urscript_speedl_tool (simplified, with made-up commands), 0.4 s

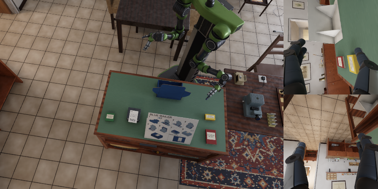R 106 1629 1359, -60 80 -2, 13 7 -99, 126, tips 0 -75 146, 12 74 147, -12 74 147. L 697 1622 754, -70 26 -66, 20 97 16, 123, tips 0 71 146, 12 -70 147, -12 -70 147. Base. Camera 1797, 5 90 43, 100 -5 0

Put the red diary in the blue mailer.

right: speedl(in_tool([0.001, 0.001, -0.001, 0.00, 0.00, 0.00]), a=5)
right: rq_move(0)
right: set_thumb([0.000, 0.000, 0.000])
right: set_index([0.000, 0.000, 0.000])
right: set_middle([0.000, 0.000, 0.000])
left: speedl(in_tool([-0.114, 0.001, 0.092, -0.08, -0.37, -0.57]), a=5)
left: rq_move(25)
left: set_thumb([0.000, -0.010, 0.003])
left: set_index([0.000, 0.011, 0.002])
left: set_middle([0.000, 0.011, 0.002])
set_base([0.000, 0.000, 0.000])
